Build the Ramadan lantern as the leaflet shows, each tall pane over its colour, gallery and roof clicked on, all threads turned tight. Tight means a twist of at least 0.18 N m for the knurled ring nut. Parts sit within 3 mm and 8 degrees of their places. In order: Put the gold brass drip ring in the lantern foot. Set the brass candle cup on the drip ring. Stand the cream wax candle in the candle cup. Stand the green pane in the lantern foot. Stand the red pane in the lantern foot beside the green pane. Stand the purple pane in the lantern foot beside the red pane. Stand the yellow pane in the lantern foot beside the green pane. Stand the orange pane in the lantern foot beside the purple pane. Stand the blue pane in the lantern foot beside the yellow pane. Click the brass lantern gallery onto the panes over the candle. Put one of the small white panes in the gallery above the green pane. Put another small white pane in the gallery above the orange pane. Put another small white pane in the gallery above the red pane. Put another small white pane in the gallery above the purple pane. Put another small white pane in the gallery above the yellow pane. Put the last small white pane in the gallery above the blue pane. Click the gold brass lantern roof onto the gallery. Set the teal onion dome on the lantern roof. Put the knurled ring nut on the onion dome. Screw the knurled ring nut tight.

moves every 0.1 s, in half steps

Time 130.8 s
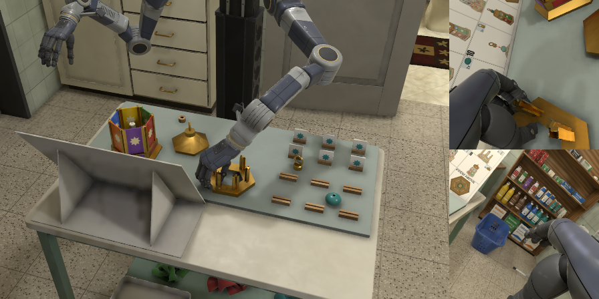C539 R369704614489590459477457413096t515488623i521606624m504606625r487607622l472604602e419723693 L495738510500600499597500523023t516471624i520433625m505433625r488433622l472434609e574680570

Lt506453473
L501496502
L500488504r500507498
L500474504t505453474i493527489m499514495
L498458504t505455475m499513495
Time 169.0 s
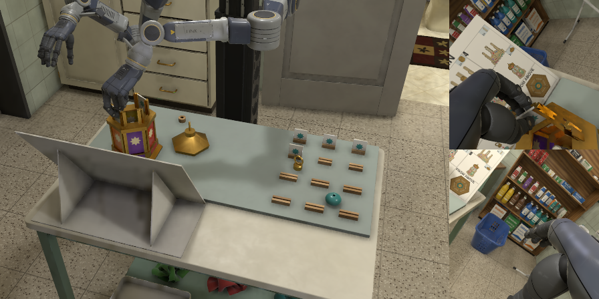C539 R368704614489590459477457413096t515488623i521606624m504606625r487607622l472604602e419723693 L428699537494600495571508570000t515460624i524446625m506446625r490457556l478458551e529651565

Lt500503500i500496500m500497500
L501500502t500509500i500491500m500491500r500502504l500501502
Lt500508501i500493500l500502505
Lr500502507l500501504
hold
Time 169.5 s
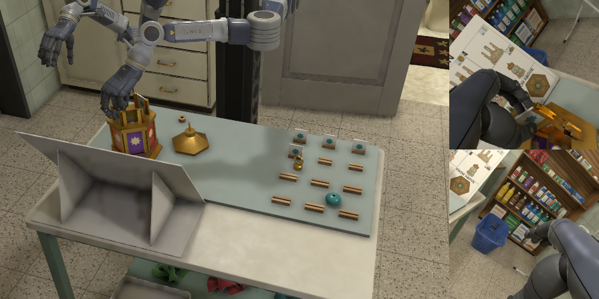C539 R368704614489590459477457413096t515488623i521606624m504606625r487607622l472604602e419723693 L428700537494600495571508570018t515470624i524436625m506436625r490459560l478460555e529651565

Lr500500504l500500502
L504492502r500500502
L504486502r500500502l500500502
L503472501r500500502
L504460500t500499500m500501500l501501502
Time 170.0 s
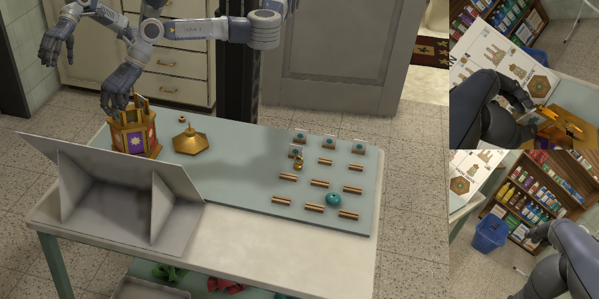C539 R368704614489590459477457413096t515488623i521606624m504606625r487607622l472604602e419723693 L428697537494600495571508570019t515470625i524436625m506435625r490460565l478460558e529650565

L513458502l501500501e506476501
L527462502500498500500l501500501
L556472503500494500500l500500501
L584480502502490499500
L601492504502488499500e586484494
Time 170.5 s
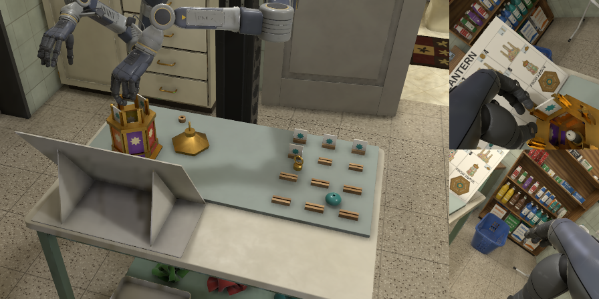C539 R368704614489590459477457413096t515488623i521606624m504606625r487607622l472604602e419723693 L439688537495600495568507573018t515470625i524436625m506436625r490460566l479461560e539644564

L608500504502488499500e592484500
L608506504502488499500e590490505
L608508504503488498500e589496511
L608510504502488496500e589502515
L606512505501488497500e588506521
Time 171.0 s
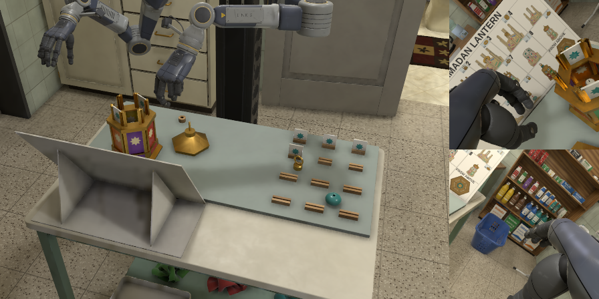C539 R368704614489590459477457413096t515488623i521606624m504606625r487607622l472604602e419723693 L467690538496600496560506580018t515470625i524436625m506436625r490460566l478461560e565642565

L605516503502488499500e588504528
L605518503503488498500e588502535
L606520505503490498500e585506542
L606520505503490498500
L604522504502488499500
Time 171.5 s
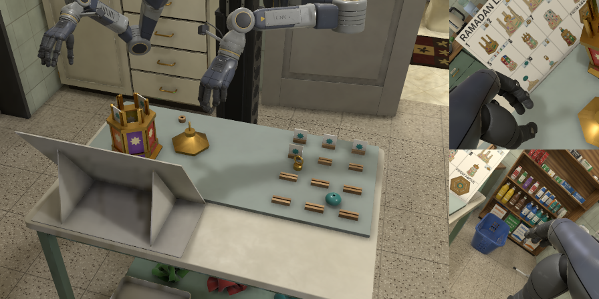C539 R368704614489590459477457413096t515488623i521606624m504606625r487607622l472604602e419723693 L496695538498600497551504586018t515470625i524436625m506436625r490460566l478461560e589644576

L604524504502488499500e573514558
L604526504502488496500e569510563
L603526503503488498500e561516565
L601528504502488499500e561520573
L601532504502490499500e553520575
